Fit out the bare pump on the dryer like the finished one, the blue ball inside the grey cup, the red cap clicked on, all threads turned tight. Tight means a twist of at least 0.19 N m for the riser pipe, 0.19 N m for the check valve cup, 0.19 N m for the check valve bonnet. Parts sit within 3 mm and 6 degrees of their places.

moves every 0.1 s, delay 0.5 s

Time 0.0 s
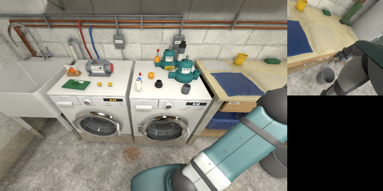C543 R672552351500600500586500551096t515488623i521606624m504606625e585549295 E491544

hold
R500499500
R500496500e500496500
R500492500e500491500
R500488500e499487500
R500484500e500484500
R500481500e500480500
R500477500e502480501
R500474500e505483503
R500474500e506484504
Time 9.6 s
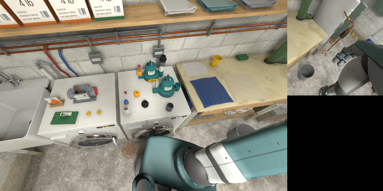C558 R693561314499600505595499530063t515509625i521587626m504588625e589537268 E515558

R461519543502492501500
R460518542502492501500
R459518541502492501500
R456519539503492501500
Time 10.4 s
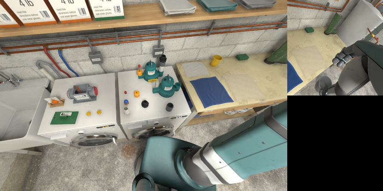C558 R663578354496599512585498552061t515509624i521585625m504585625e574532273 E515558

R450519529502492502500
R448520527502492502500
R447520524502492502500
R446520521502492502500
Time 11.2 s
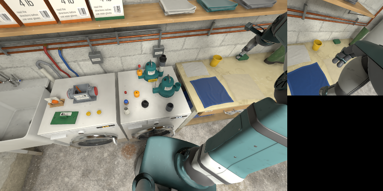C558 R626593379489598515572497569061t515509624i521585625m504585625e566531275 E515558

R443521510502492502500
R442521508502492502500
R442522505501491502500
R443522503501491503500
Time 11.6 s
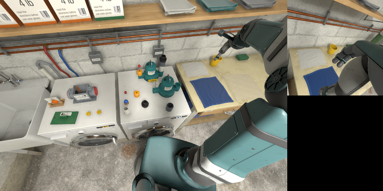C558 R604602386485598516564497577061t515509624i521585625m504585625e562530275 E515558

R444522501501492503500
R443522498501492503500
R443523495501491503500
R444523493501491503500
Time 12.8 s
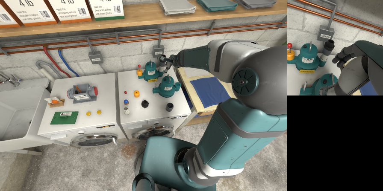C558 R535630386471595512531498595061t515509624i521585625m504585625e550531280 E515558

R453528473500491503500
R455529471500491503500
R456530470499491502500
R458531468499490502500
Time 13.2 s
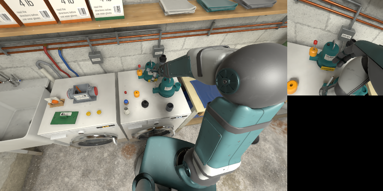C558 R511642377466594507517499598061t515509624i521585625m504585625e543533284 E515558

R460533467500490501500
R463535467500490501500
R466537468500490500500
R472538471500491500500
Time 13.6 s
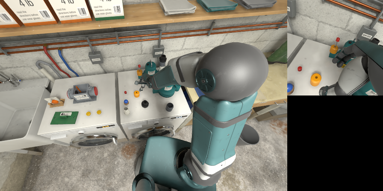C558 R495653367462593503506499600061t515509624i521585625m504585625e537535288 E515558

R478536476500493500500
R486528484500496501500
R492519490500498501500
R496509495500499500500
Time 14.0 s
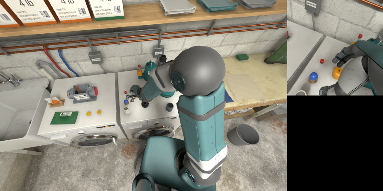C558 R479667354461592497492500600061t515509624i521585625m504585625e527541294 E515558

hold
R500500500
hold
hold
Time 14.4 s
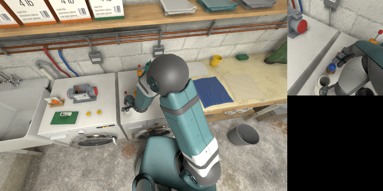C558 R470681344461592493481500598061t515509624i521585625m504585625e516550300 E515558

R499504502
R497510504
R497520505
R497527504
R498529503
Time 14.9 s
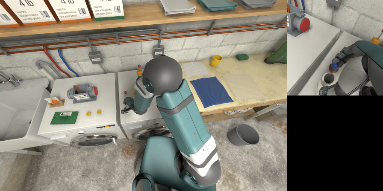C558 R469684343461592492480500598061t515509624i521585625m504585625e514552301 E515558

R500527501
R501518500
R501510500
hold
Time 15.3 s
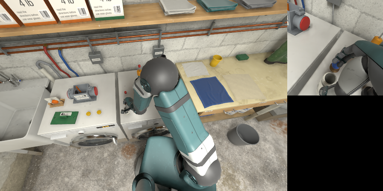C558 R468690345461592492480500598061t515509624i521585625m504585625e510559305 E515558

hold
R500500500
Rt500513500i500488500m500488500
hold
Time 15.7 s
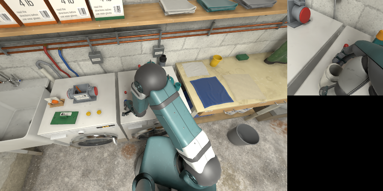C558 R468699345461592492480500598061t515509624i521585625m504585625e507565309 E515558

Rt500512500i500488500m500488500
Rt500499500i500499500m500499500
Rt500506499i500496499m500498499
Rt501516497i500490498m500495499
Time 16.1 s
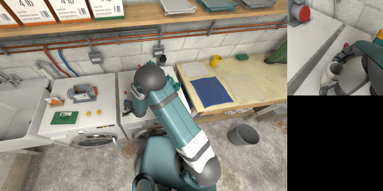C558 R467700345461592492480500598057t515511624i521583625m504583625e507566309 E515558

Rt502526493i499483496m500491498
Rm500491497
Rt502524493i499483496m500489497
hold
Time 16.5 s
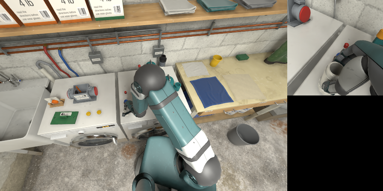C558 R467700345461592492480500598039t515519624i521573625m504574625e507566309 E515558

hold
hold
hold
R501494500t502523494i500486496m501491498
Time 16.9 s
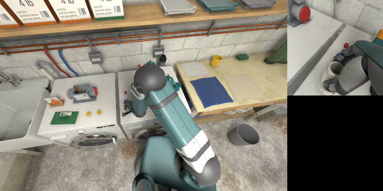C558 R467700345461592492480500598033t515523624i521570625m504572625e507566309 E515558

R503487500500501500500t502522494
R510477499500502500500t502521494i500487496
R519468499500503500500i499487497
R531462500500506500500t501520495i499488497m500492497
R541461501500508500500
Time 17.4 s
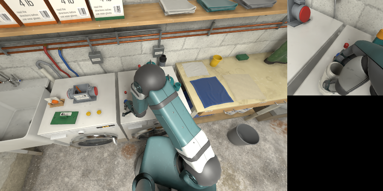C558 R468699345461592492480500598033t515523624i521570625m504572625e507565309 E515558

R547464503500510500500
R549467506500511500500
R551470509499513500500t502520495
R553472512499513499500
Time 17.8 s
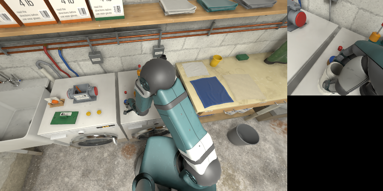C558 R475687345461592494485500599033t515522624i521570625m504572626e515554304 E515558

R554473516500514499500
R553475518500514499500
R553477521500515500500
R553478524500515500500
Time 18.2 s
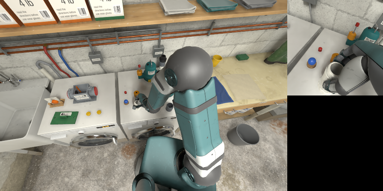C558 R492674347460592500499500600033t515522624i521570625m504572625e526544298 E515558

R554480528500515499500
R553483530500514499500
R552485532500513499500
R552488534500512499500
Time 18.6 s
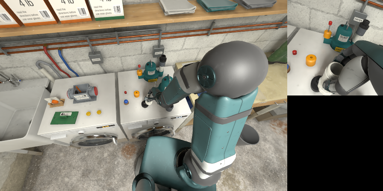C558 R513663353461592507519500598033t515522624i521570625m504572625e540536289 E515558

R551491537500512499500
R550494539500511500500
R548499541501510499500
R546504542501508499500
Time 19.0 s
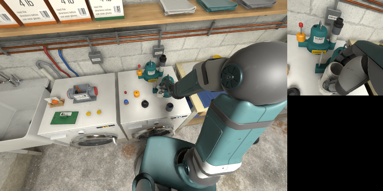C558 R534655365463592515539500592033t515522624i521570625m504572625e548533285 E515558

R544511542500507499500
R541518541500507500500
R536528539501505500500
R530536534501504499500
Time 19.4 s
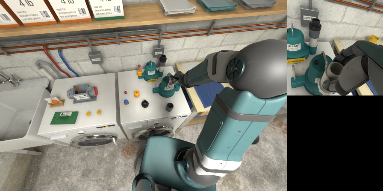C558 R556652383467592521554501584033t515522624i521570625m504572625e555536292 E515558

R522542526501503500500
R515543519
R510534511
R506523505
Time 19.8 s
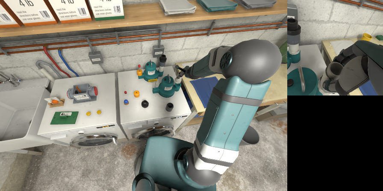C558 R570658398469592523561501579033t515522624i521570625m504572625e560542302 E515558

R503511502
R501504500500500500500
hold
hold
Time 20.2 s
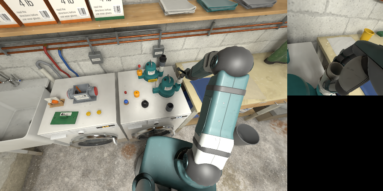C558 R578674408470592524564501577033t515522624i521570625m504572625e565556316 E515558

R500501500
R500504500
R500507500499499499500
R500509500
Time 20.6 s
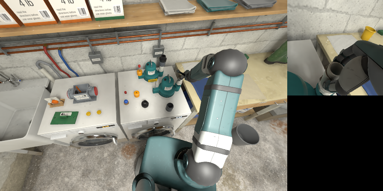C558 R579679409470592525564500577033t515522624i521570625m504572625e567561320 E515558

R500509500
R500508500
R500506500
R500504499
R500502499499500500500
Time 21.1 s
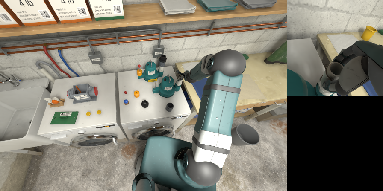C558 R579681409471593524563500577033t515522624i521570625m504572625e567562321 E515558

Rt502521495i499487497
hold
Rt502522494
R500503499t501517496i499490497m500493498
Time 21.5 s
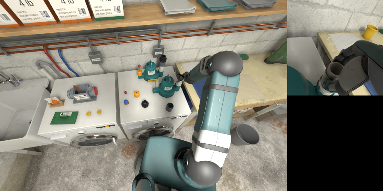C558 R579683409471593524563500577033t515522624i521570625m504572625e567564323 E515558

Rt500506499i500497499m500498499
Rt500499500i500501500m500501500
Rt500497500i500503500m500503500
Rt500495500i500505500m500505500
Rt500492500i500508500m500508500
Rt500494500m500505500
Rt500497500m500502500
R500499500t500495500i500505500m500504500
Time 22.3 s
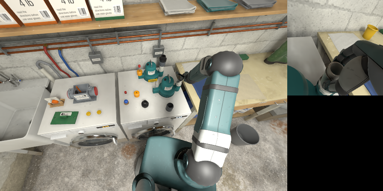C558 R579684409471593523563500578035t515521624i521571625m504573625e567564323 E515558

R500499501496497498500t500494500i500506500m500506500
R499498503491492496500
R499497505483485493500
R499496506477478491500
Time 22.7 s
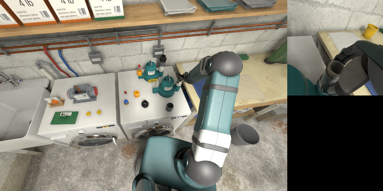C558 R579684409471593523563501577050t515514624i521578625m504580625e567565323 E515558

R498496508472471491500
R497496508470467493500
R496497506471464495500
R496498504473461497500t500501500m500499500
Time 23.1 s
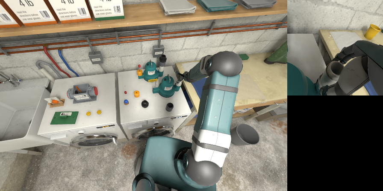C558 R578684409472595516559504580061t515509624i521584625m504585625e567565323 E515558

R495498502479460499500
R495499500485461500500
R496499499492468500500
R498500499497479500500t500506500i500493500m500494500
